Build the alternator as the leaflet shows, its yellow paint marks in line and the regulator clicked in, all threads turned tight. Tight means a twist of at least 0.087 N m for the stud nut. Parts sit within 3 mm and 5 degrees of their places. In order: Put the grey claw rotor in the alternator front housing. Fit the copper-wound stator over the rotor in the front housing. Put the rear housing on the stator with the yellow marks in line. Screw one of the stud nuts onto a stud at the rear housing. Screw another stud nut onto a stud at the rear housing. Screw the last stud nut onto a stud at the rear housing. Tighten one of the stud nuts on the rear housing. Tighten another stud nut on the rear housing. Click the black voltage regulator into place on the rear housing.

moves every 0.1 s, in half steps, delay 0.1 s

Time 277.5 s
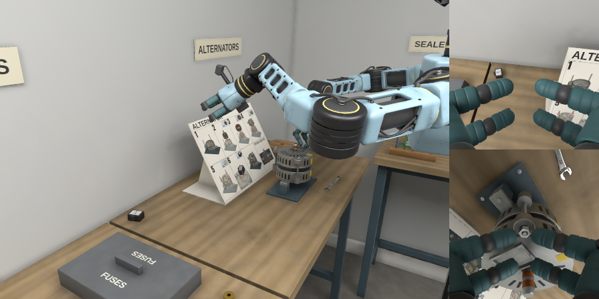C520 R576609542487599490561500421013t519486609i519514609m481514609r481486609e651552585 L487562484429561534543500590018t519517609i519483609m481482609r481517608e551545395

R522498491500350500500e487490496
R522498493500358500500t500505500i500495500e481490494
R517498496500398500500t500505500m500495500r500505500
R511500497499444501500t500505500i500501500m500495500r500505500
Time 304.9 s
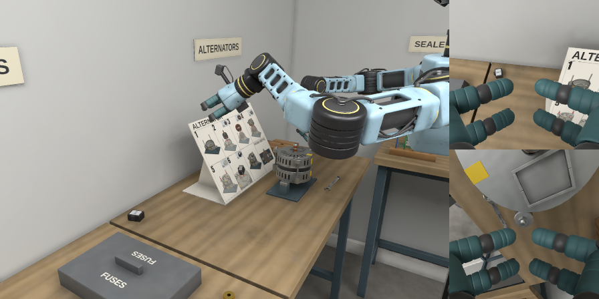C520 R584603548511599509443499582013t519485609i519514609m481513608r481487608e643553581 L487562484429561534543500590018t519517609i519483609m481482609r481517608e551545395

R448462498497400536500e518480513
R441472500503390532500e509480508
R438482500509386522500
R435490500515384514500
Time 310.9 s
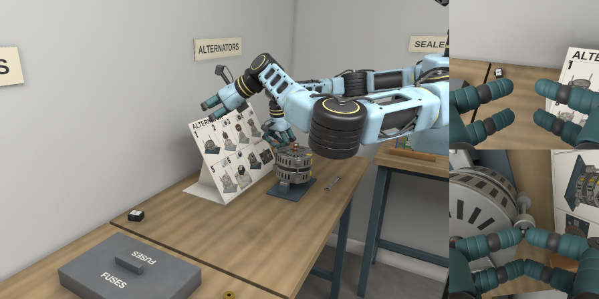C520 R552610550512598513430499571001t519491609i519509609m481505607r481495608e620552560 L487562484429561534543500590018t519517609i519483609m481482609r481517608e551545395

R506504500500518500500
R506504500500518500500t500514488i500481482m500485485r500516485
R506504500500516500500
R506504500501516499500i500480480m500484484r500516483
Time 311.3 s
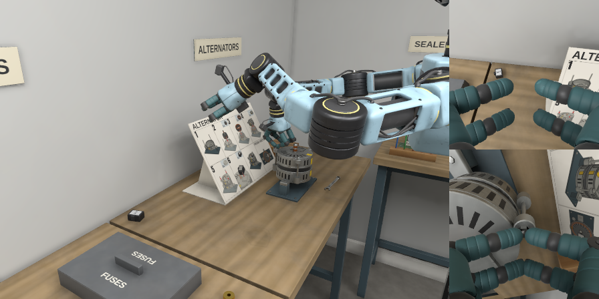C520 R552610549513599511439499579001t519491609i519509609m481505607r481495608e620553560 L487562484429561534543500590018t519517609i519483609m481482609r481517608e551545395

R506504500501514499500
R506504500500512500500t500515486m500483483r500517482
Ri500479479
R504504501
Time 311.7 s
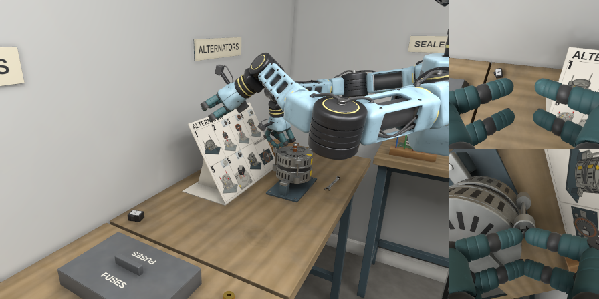C520 R553610549514599510445499583001t519491609i519509609m481505607r481495607e620553560 L487562484429561534543500590018t519517609i519483609m481482609r481517608e551545395

Ri500478478m500482482r500518481
hold
Rt500516485i500478477m500482481r500519480
R504504501500504497500t500516484i500477476m500481480r500519479
R506504500500516497500
R506504497501530499500
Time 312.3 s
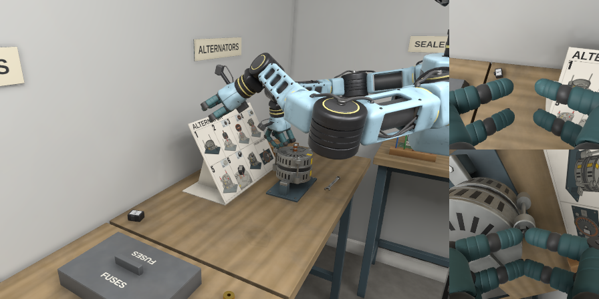C520 R553610549514599510446499584001t519491609i519509609m481505607r481496607e620553560 L487562484429561534543500590018t519517609i519483609m481482609r481517608e551545395

R507504495500542500500
R507504495500544500500
R507504498500532500500
hold
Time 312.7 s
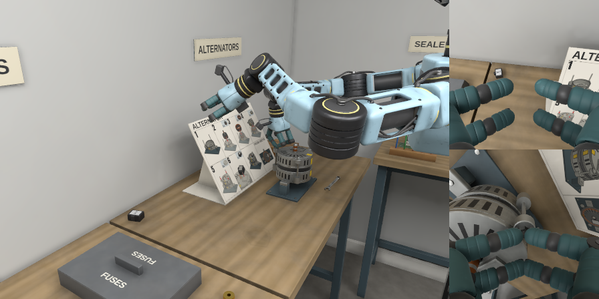C520 R553610548516599506466500594001t519491609i519508609m481505607r481496607e620554559 L487562484429561534543500590018t519517609i519483609m481482609r481517608e551545395

hold
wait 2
R507502501t500509493i500487490m500489491r500511491
R507500501t500500501i500501500m500499500r500499500
Rt500498500i500502500m500502500r500498500
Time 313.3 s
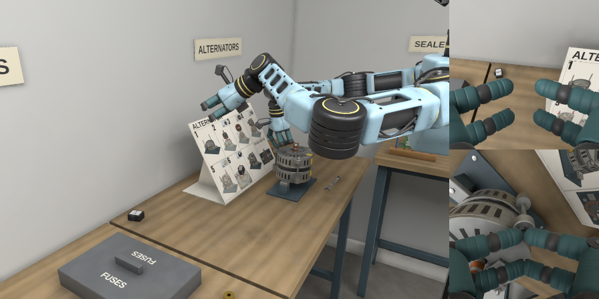C520 R553610548516599506470499596000t519491609i519508609m481505607r481495608e620554559 L487562484429561534543500590018t519517609i519483609m481482609r481517608e551545395

Rt500495500i500505500m500504499r500496499
Rt500493500i500507500m500507499r500494499
R503500503500494500500i500505500m500507500r500494500
R499498507500454500500t500498500m500505501r500495501
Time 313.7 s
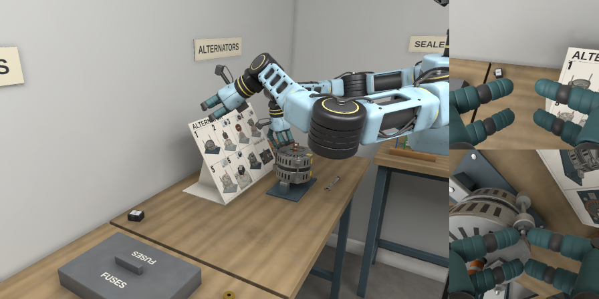C520 R554610548516599506470499595011t519486609i519513609m481510607r481490608e620554559 L487562484429561534543500590018t519517609i519483609m481482609r481517608e551545395

R495498512500410500500
R492498514500376500500t500501500m500502501e502484510
R488500516500362500500m500501501r500499501e503480514
R485498513500358500500e506482517
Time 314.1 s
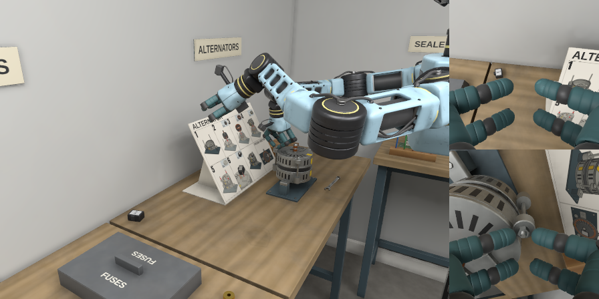C520 R552610550511599513427500568013t519485609i519515609m481514608r481486608e621552561 L487562484429561534543500590018t519517609i519483609m481482609r481517608e551545395

R483498509501358499500
R482498502500360500500
R483500498500360500500
R483500495500358500500
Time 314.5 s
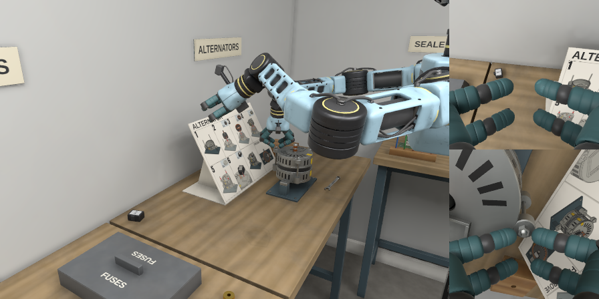C520 R548610551498598517400500492013t519486609i519515609m481514609r481486609e623551564 L487562484429561534543500590018t519517609i519483609m481482609r481517608e551545395

R484500491500358500500e513496518
R488498486500358500500e513494518
R489498482500358500500e513494515
R494498480501358501500e510498512
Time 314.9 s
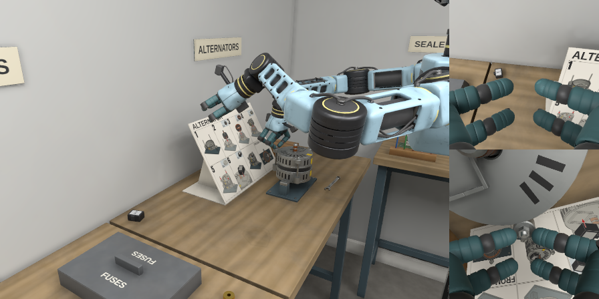C520 R545610549486599511439500420013t519486609i519515609m481514609r481486609e626550567 L487562484429561534543500590018t519517609i519483609m481482609r481517608e551545395

R498498479501358501500e506498508
R502498480500358500500
R508498480500358500500
R512500481500358500500
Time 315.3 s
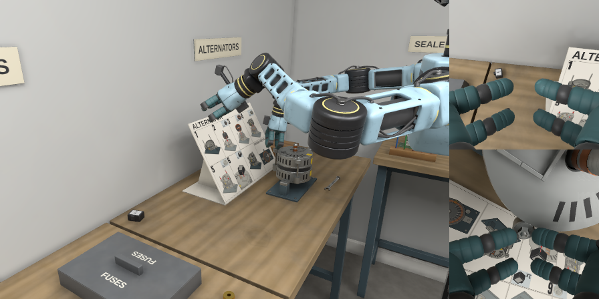C520 R544610545483599497519500402013t519486609i519515609m481514609r481486609e627550569 L487562484429561534543500590018t519517609i519483609m481482609r481517608e551545395

R515500481500358500500
R519500485500358500500
R519498488500366500500t500505500i500495500m500495500r500505500
R517498494500404500500e488496486
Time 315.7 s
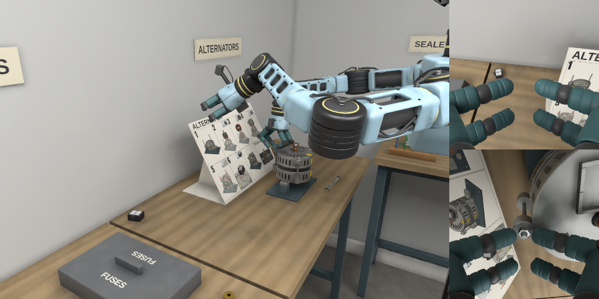C520 R546610542491599486585500448013t519486609i519515609m481514609r481486609e626551567 L487562484429561534543500590018t519517609i519483609m481482609r481517608e551545395

Rt500505500i500495500m500495500r500505500
R506500500500482500500t500505500i500495500m500495500r500505500
Rt500503500i500495500m500495500r500505500
Rt500499500i500501500m500495500r500505500
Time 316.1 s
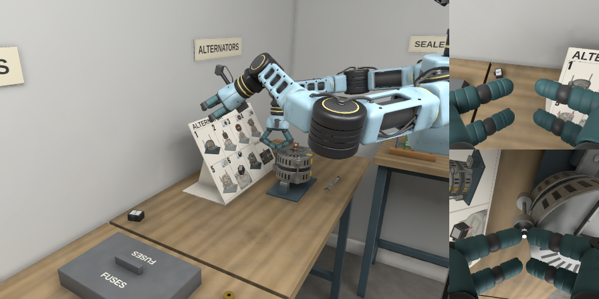C520 R547610541496599484597500477002t519491609i519510609m481509609r481491609e625550566 L487562484429561534543500590018t519517609i519483609m481482609r481517608e551545395

Rt500502498i500496497m500497497r500503497
Rt500504497i500495496m500496496r500504496
Rt500505498i500494497m500495496r500505496
Rr500505496
